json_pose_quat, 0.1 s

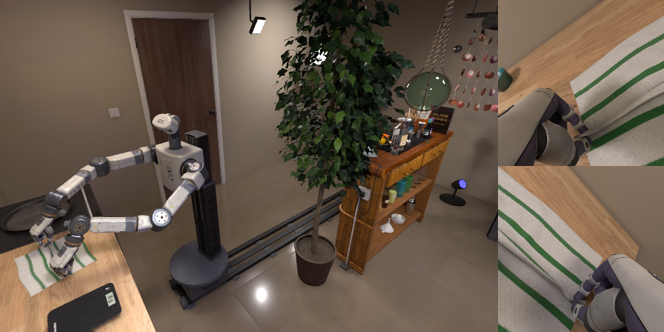R 780 -79 924, 1 0 -100, 100 10 1, 0, tips 14 40 123, 16 55 124, 7 45 62, -10 43 56, -22 42 51. L 775 200 924, 0 0 -100, -100 -10 0, 0, tips 15 -39 123, 18 -54 124, 6 -45 63, -10 -43 56, -22 -42 51. Base. Camera 833 1317 1801, -66 -61 -44, -67 75 -2
{"right": {"position": [0.780, -0.079, 0.924], "rotation": [0.004, 0.672, 0.740, 0.002], "gripper": 0.000, "thumb": [0.014, 0.040, 0.123], "index": [0.016, 0.055, 0.124], "middle": [0.007, 0.045, 0.062], "ring": [-0.010, 0.043, 0.056], "little": [-0.022, 0.042, 0.051]}, "left": {"position": [0.775, 0.200, 0.924], "rotation": [0.000, 0.741, -0.671, 0.003], "gripper": 0.000, "thumb": [0.015, -0.039, 0.123], "index": [0.018, -0.054, 0.124], "middle": [0.006, -0.045, 0.063], "ring": [-0.010, -0.043, 0.056], "little": [-0.022, -0.042, 0.051]}, "base": [0.000, 0.000, 0.000]}

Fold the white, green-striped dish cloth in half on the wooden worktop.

{"right": {"position": [0.782, -0.080, 0.917], "rotation": [0.003, 0.672, 0.740, -0.001], "thumb": [0.018, 0.056, 0.117], "index": [0.019, 0.040, 0.118], "ring": [-0.011, 0.042, 0.056], "little": [-0.021, 0.041, 0.051]}, "left": {"position": [0.776, 0.201, 0.917], "rotation": [0.003, 0.741, -0.671, -0.002], "thumb": [0.017, -0.054, 0.117], "index": [0.019, -0.040, 0.118], "little": [-0.021, -0.042, 0.051]}}
